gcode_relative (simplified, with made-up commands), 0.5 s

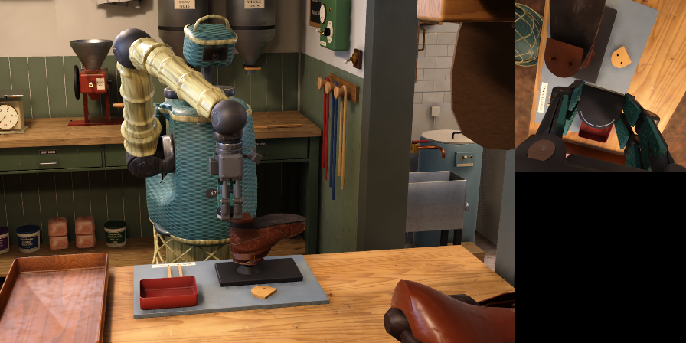R 825 -59 1088, -1 0 -100, 100 -4 -1, 56. Camera 2426 -343 1629, -94 21 -26, 22 98 0

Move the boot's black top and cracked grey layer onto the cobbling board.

G91 G1 X45.4 Y-28.7 Z-88.2 A0.0 B0.0 C0.0 S44.9
